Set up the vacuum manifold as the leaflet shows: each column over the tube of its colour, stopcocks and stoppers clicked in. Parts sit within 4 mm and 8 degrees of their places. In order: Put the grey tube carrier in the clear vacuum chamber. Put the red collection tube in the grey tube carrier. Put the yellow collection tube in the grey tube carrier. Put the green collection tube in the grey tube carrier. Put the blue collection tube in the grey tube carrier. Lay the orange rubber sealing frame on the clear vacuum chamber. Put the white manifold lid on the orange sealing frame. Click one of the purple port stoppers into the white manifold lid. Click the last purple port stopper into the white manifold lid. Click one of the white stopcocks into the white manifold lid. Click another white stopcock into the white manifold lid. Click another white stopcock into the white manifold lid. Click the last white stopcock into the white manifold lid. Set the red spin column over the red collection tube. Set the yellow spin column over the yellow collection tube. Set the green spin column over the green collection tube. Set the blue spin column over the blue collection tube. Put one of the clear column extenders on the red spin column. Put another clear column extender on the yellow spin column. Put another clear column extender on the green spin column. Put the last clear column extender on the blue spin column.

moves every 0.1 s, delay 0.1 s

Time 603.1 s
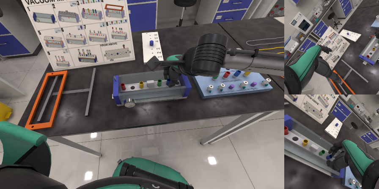C556 R517586322494600502489497599023t515527624i523566625m507565625r490541563l478540557e601535262 L434520324500600500471500404096t515512623i524395624m506394625r490460567l479461559e373527265 E517546

Rm499502500r500500502
Rr500499502
R500498500l500499501 L499501500
R501487500e500491500 L493510499501504500500
R503474500e502484498 L486521497501508500500
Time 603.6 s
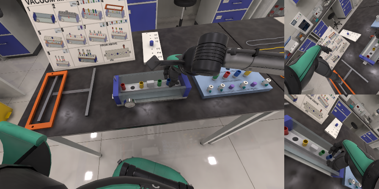C556 R517586322494600502489497599024t515527624i523566625m506566625r490540566l478540559e601535262 L434521324500600500470500405096t515512623i524395624m506394625r490460567l479461559e373527265 E517546

R514463499499501499500m501500500l501500501 L478532496501513500500e490515456
R526460499 L474537495501516500500e493517453
R538462499499502499500m500499500 L474538495501518500500e496517455
R545468500499502498500t500501500 L476537495501518500500e499515460
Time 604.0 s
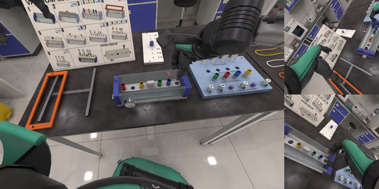C555 R524572322495600502490498600024t515527624i523566625m507567625r490540566l479539560e604528258 L425534323500600501453501412096t515512623i524395624m506394625r490460567l479461559e370532250 E517546

R549473500499502498500 L477535496501518500500e501514468
R551477500499501498500 L477535496501518500500
R552479500499501498500 L477534497501518500500
R551481501499502498500 L478533497501518501500
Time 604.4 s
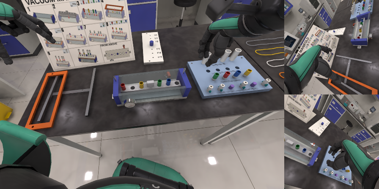C555 R542562322498600501493499600023t515528624i523566625m506566625r490540566l479540560e612524246 L417547322501600502434502425096t515512623i524395624m506394625r490460567l479461559e370538236 E517546

R544485501 L478533497501518501500
R534490500499501499500 L478534496501518501500
R520495500 L478535496501518500500e501509495
R507498500 L478535496501518500500
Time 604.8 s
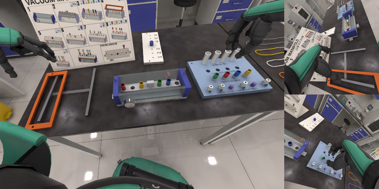C555 R561555322500600500495500600023t515528624i523566625m506566625r490540566l479540560e617525235 L407563320501600503415503447096t515512623i524395624m506394625r490460567l479461559e371540231 E517546

L478536497501518500500
L477538497501518501500
R500500500 L478539497501518501500
L478541497501518501500
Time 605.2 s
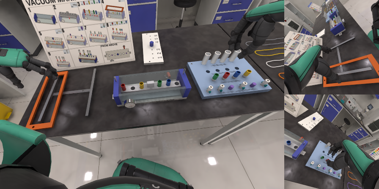C555 R562556322500600500495500600023t515528624i523566625m506566625r490540566l479540560e618525235 L398578319503600505405504470096t515512623i524395624m506394625r490460567l479461559e371543231 E517546

L483538497501514500500e500504508
L488531498501510500500
L494518499
L498506500500502501500
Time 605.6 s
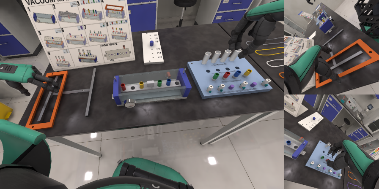C555 R562555322500600500495500600023t515528624i523566625m506566625r490540566l479540560e618525234 L392592318504600505401505487096t515512623i524395624m506394625r490460567l479461559e371543233 E517546

hold
hold
Lt500504499i498494498m498491499
L500500500t499507497i499487494m498487497
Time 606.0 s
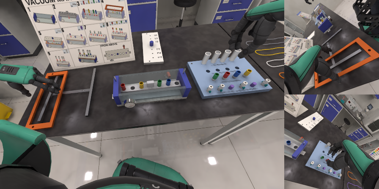C555 R562555322500600500495500600023t515528624i523566625m506566625r490540566l479540560e617525235 L391593318503600505401504488096t515512623i524394624m506393625r490460567l479461559e371543234 E517546

Lm498488497
Lm500493498
hold
hold
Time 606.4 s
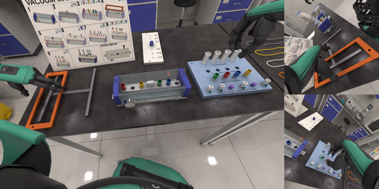C555 R562555322500600500495500600023t515528624i523566625m506566625r490540566l479540560e617525235 L391593318503600505401504488096t514519620i523382618m504379622r490460567l479461559e371543234 E517546

Lm500499500
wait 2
L502508500
L503516500
L503520500
L501518501
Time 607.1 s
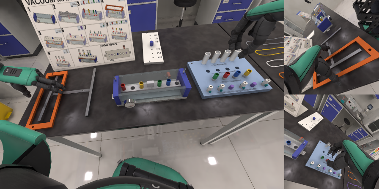C555 R562555322500600500495500600023t515528624i523566625m506566625r490540566l479540560e617525235 L392595318503600505401504488096t514519620i523382618m504378622r490460567l479461559e371543234 E517546

L500511500
L500504500
hold
hold
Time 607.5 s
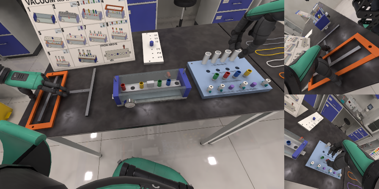C555 R562555322500600500495500600023t515528624i523566625m506566625r490540566l479540560e617525235 L392601318503600505401504488096t514519620i523382618m504378622r490460567l479461559e371543235 E517546

Lt501489504i501522507m502521503
hold
Lt500489503i500517504
Lt500498501i500504501
Lm500507501
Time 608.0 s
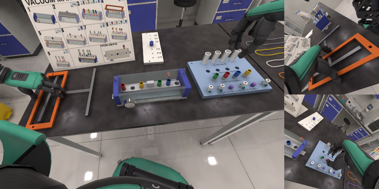C555 R562555322500600500495500600023t515528624i523566625m506566625r490540566l479540560e617525235 L392601318504600505401504488096t515513622i524399624m506395625r490460567l479461559e371543235 E517546

hold
hold
Lm500506501
Lt500499501m500506501
Lt500499500
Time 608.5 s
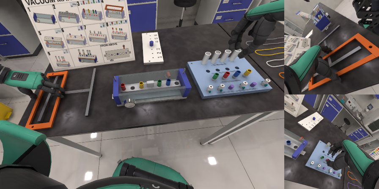C555 R562555322500600500495500600023t515528624i523566625m506566625r490540566l479540560e617525235 L392601318504600505401505488096t515513623i524399625m506397625r490460567l479461559e371543235 E517546

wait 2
Lm500506500
Lt500494502i500503501m500501500r500499499
Lt500490503i499506501m500503500r500499498l500500499
Lt500486504i499507501m500504501r500500497l500500497
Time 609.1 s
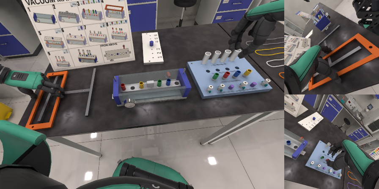C555 R562555322500600500495500600023t515528624i523566625m506566625r490540566l479540560e617525235 L392601318504600505401505488096t515513622i524400625m506399625r490460566l479461559e371543235 E517546

Lt500488503m500505501r500500497
Li500508502m500506501r500500497l501499497
Lt500492502r500500497
Lt501493502m500506501r500500497l501499498
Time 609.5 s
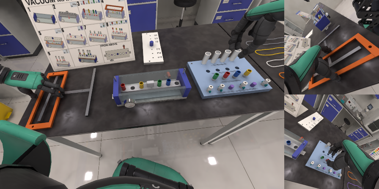C555 R562555322500600500495500600023t515528624i523566625m506566625r490540566l479540560e617525235 L392600318504600505401505488094t514508624i524401625m506399625r490460562l479461556e371543235 E517546

Lr500500497l500500498
hold
Li499507501r500499497l500500498
L499499500
L499495500
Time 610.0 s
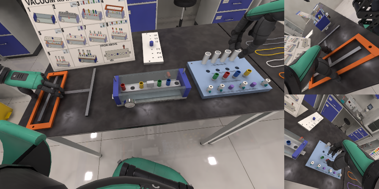C555 R562555322500600500495500600023t515528624i523566625m506566625r490540566l479540560e617525235 L392600318504600505401505488093t515508624i524401625m506400625r490460559l479460553e371543235 E517546

L501485500500502501500r500499499l500499499
L506474500500505500500
L516466500500510500500
L529464501499514500500t500493502r499499499l500499499e498496515
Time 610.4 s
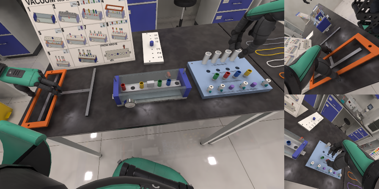C555 R562555322500600500495500600023t515528624i523566625m506566625r490540566l479540560e618525234 L393595318504600505400504491092t515509624i524402625m506402626r490459557l479459552e371542235 E517546

L539466502499517501500e498496520
Re500498499 L544471502499518501500e498495526
L546475502499519500500e500494530
L546480501499519500500e501491532
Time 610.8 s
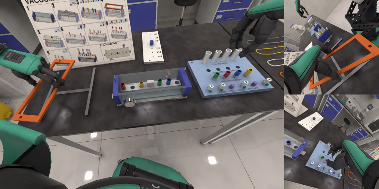C556 R561555322500600500495500600023t515528624i523566625m506566625r490540566l479540560e617524234 L407581318503600504401503513092t515509624i524403626m506402626r490458556l478458551e370540242 E517546

L545484501500519500500
L544485502500519500500
L544487502499519500500
L544488502499519500500
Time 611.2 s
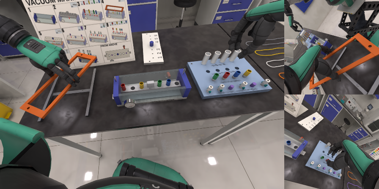C555 R562556322500600500495500600023t515528624i523566625m506566625r490540566l479540560e618524234 L426575319504600502408503539091t515508624i524403626m506402626r490458556l478458551e371536256 E517546

L543489501499519500500
L543489501500519500500
L543490501500519499500
L544491502500519499500
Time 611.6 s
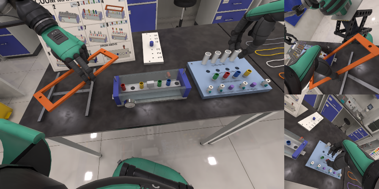C555 R562556322500600500495500600023t515528624i523566625m506566625r490540566l479540560e617524234 L443570320503600500422503563091t515508624i524403626m506402626r490458556l478458551e376530272 E517546

L544493502499519500500
L545493501500519500500t499493502r500499499
L546494501500519500500e536483539
L547495501500519500500
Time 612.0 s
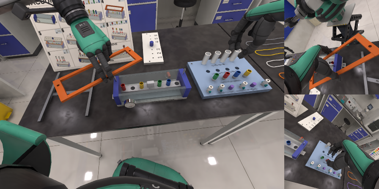C555 R562556322500600500495500600023t515528624i523566625m506566625r490540566l479540560e617524234 L461567320503600498442503581091t515508624i524403626m506402626r490458556l478458551e387524289 E517546

L548496502500519500500
L550498501499519500500
L552501501500518500500e554492530
L553505501500518500500e558494526
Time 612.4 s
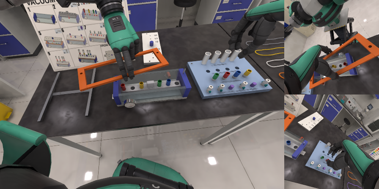C555 R562555322500600500495500600023t515528624i523566625m506566625r490540566l479539560e617524234 L481566321502600496466504594091t514508624i524403626m506402626r490457556l478458551e405519304 E517546

L546511501500515500500e551498519
L532518500500511500500
L516517501501507500500
L506508500
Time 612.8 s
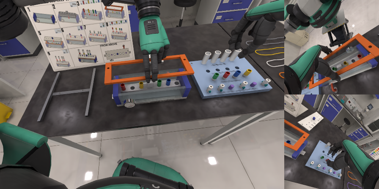C555 R561555322500600500495500600023t515528624i523566625m506566625r490540566l479540560e617524234 L499570321500600495487505599091t514508624i524403626m506402626r490457556l478458551e425518313 E517546

L501501500
hold
hold
L498505499499499498500
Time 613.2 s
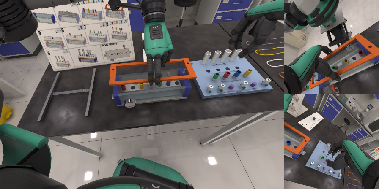C555 R562555322500600500495500600023t515528624i523566625m506566625r490540566l479540560e618524234 L501572321500600496490504599091t514508624i524403626m506402626r490457556l478458551e428519313 E517546

L496510499499498497500
L496509499
hold
Lt501493502
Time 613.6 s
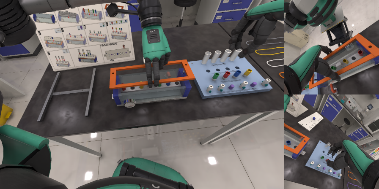C556 R562555322500600500495500600023t515528624i523566625m506566625r490540566l479540560e617524234 L500575321503600495488505599091t514508624i524403626m506402626r490457556l478458551e426521313 E517546

hold
hold
L500500500499501499500
L501500499
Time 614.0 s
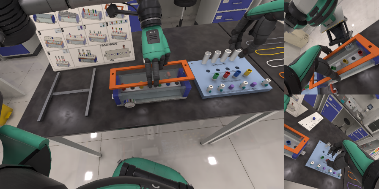C555 R562555322500600500495500600023t515528624i523566625m506566625r490540566l479540560e617524234 L500575321503600495488505599091t515509624i524403626m506402626r490457556l478458551e425521313 E517546

hold
hold
L500499500
hold
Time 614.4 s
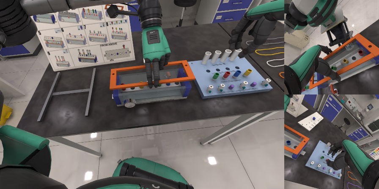C555 R561555322500600500495500600023t515528624i523566625m506566625r490540566l479540560e617524234 L500575321504600494489506599091t515508624i524403626m506402626r490457556l478458551e426522313 E517546

hold
L499501500501500500500
L499502500
L499504500
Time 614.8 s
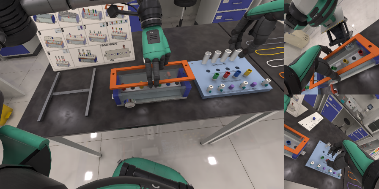C555 R561555322500600500495500600023t515528624i523566625m506566625r490540566l479539560e617524234 L500576321504600495489506599091t515508624i524403626m506402626r490457556l478458551e426522313 E517546

L500505500
L500506500
L500506500
hold
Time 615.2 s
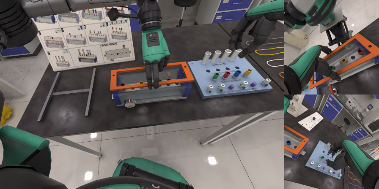C555 R561555322500600500495500600023t515528624i523566625m506566625r490540566l479540560e617524234 L500578321504600495489505599091t515508624i524403626m506402626r490457556l478458551e425523313 E517546

hold
hold
L500503499
L500507499
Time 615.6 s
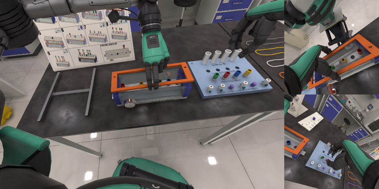C555 R561555322500600500495500600023t515528624i523566625m506566625r490540566l479540560e617524234 L500579321504600495489505599091t515508624i524403626m506402626r490457556l478458551e425523313 E517546

L500509499
L500508500e503500501
hold
hold
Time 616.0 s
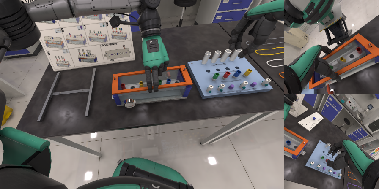C555 R562555322500600500495500600023t515528624i523566625m506566625r490540566l479540560e617524234 L500583321504600495489505599091t515508624i524403626m506402626r490457556l478458551e426524313 E517546

L500499499
hold
L500500500t500495501i500504500m500502500
Lt500498500i500501500m500501500
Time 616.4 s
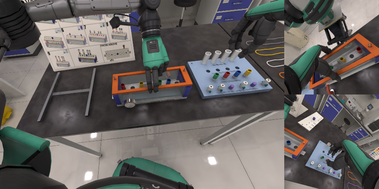C555 R562555322500600500495500600023t515528624i523566625m506566625r490540566l479540560e617524234 L500583321504600495489505599091t515508624i524403626m506402626r490457556l478458551e426524313 E517546

L500501499t500501500i500499500m500499500
L500502498t500501500i500498500m500498500
L500502498t500502500i500498500m500498500
Li500498500m500497500
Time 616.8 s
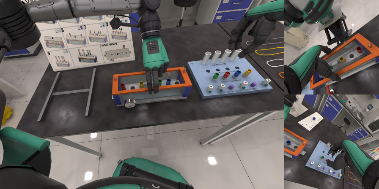C555 R562555322500600500495500600023t515528624i523566625m506566625r490540566l479540560e617524234 L500583321504600495489505599095t515511623i524401625m506401626r490457556l478458551e426524313 E517546

L500501499t500501500i500496500m500494500r500501501l500501501
Li500495499r500501502
Lm500496500r500500505l500501504
L500498500t501499500r500501504l501503505
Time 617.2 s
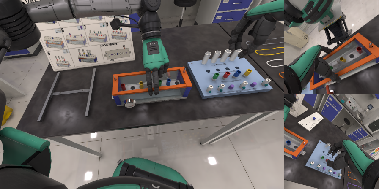C555 R562555322500600500495500600023t515528624i523566625m506566625r490540566l479540560e617524234 L500584321504600495489505599096t515513623i524397625m506395626r490458557l478459552e426524313 E517546

L499489500r500502507l501501506
L499479500i500495499r500501505
L500475500r500500504l500499503
L500478499i500497499r500500502l500500502
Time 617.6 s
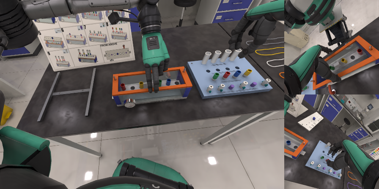C555 R562555322500600500495500600023t515528624i523566625m506566625r490540566l479540560e617524234 L500578321504600495489505599096t516512623i524396625m506394626r490460564l478461558e425523313 E517546

L500486499
hold
hold
hold
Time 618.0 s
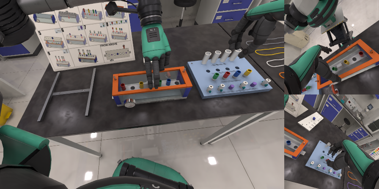C555 R562555322500600500495500600023t515528624i523566625m506566625r490540566l479539560e617524234 L500574320504600495489505599096t516512623i524394624m506394626r490460566l478461560e425521313 E517546

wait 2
L501500511500493501500t499491502i500503501m500503500e500496499
L501501522500485501500t499485502i500509501m500509500
L501501527500481500500t500484501i500511501m500511500
L501502525500481500500t500488500i500512500m500511500
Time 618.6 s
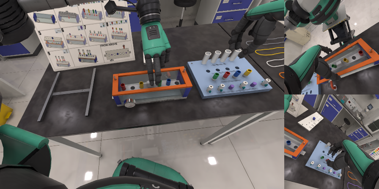C555 R562555322500600500495500600023t515528624i523566625m506566625r490540566l479540560e617524234 L500574323503600495483505598096t515507624i524396625m506396626r490460566l478461560e425521313 E517546

L501501523500481500500t500490500i500511500m500511500
L501501522500481500500t500488500i500511500m500511500
L501501522500481500500t500491500i500511500m500512500e496499499
L501501522500481501500i500511500m500512500e496498498
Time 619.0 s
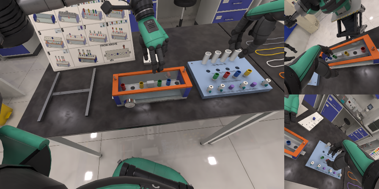C555 R562555322500600500495500600023t515528624i523566625m506566625r490540566l479540560e617524234 L501574333504600496457505590064t515490625i524412626m506411626r490460566l478461560e424522313 E517546

L501501521501481501500t500498500i500510500m500511500e496500499
L501501520501481500500t500498500i500506500m500506500e495501499
L501502519500481500500t500497500m500504500e495498498
L501501519500481500500t500496500i500501500e495498498
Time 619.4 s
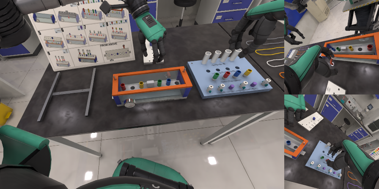C555 R561555322500600500495500600023t515528624i523566625m506566625r490540566l479540560e617524234 L501575343504600497432505573042t515483625i524427626m506426626r490460566l478461560e422522312 E517546

L501501519500481500500i500502499m500503499
L501501519500481500500t501490498i499506499m500505498r500500498l501500498
L501501519500481500500t500499500i500499500m500499500r500500501l501500500
L501501518501481500500i500498500r500500501
